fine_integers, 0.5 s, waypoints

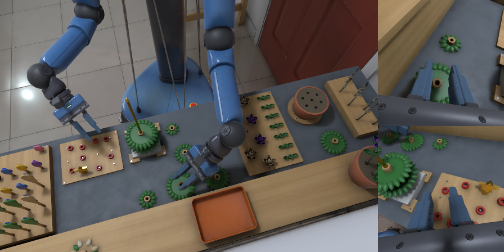R 551 -121 98, 49 63 -60, 78 -62 -1, 28. L 662 174 59, 51 -62 -60, -77 -64 0, 28. Base. Camera 866 241 883, -43 -7 -90, -12 99 -2
55129,-12077,9780,-22542,-10877,-11246,2778,66159,17371,5856,22772,-10630,11354,2842,0,0,0

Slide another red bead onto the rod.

57172,-18206,6211,-22309,-11248,-11174,2778,66094,17336,5916,22771,-10633,11360,2842,-6,-1,-2
